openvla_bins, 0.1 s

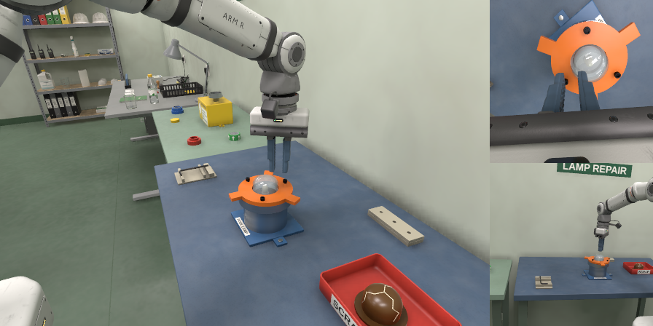R 72 6 615, 3 91 42, -97 -7 21, 16. Camera 419, -4 -90 -42

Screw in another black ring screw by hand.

130 127 131 127 89 109 38
